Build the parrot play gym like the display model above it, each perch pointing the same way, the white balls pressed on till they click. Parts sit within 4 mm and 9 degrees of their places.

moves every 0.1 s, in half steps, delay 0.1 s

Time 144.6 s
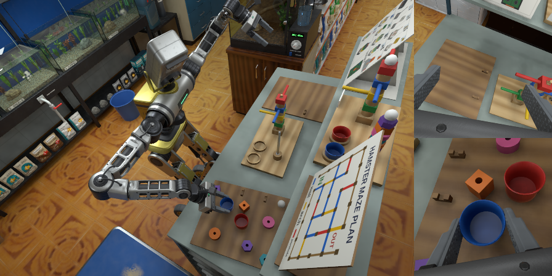C549 R489739367571571499499500400054e381681366 L554651524572564473465500406110e496661592

R548484579500472500500
R554490588500468500500
R556494593500468500500
R554494593500468500500
R553494590500466500500
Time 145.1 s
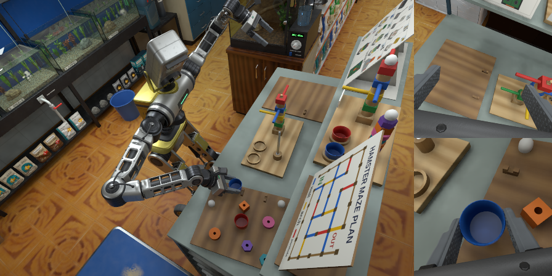C549 R501734387569571516523499403054e394688361 L554651524572564473465500406110e496661592

R550494585502468501500e585530491
R540496568502476501500e569518495
R527496548501484498500
R514498524501492498500
hold
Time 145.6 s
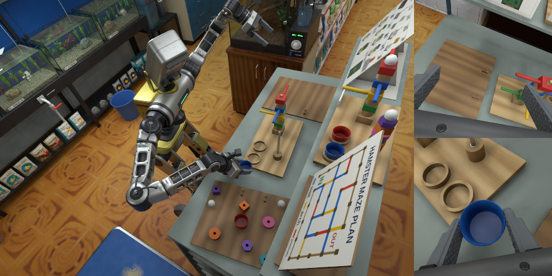C549 R513733407562571533547500412054e413695359 L554651524572564473465500406110e496661592

R500500500500500500500
hold
R501500502
R509502515
R517504529
R524506541
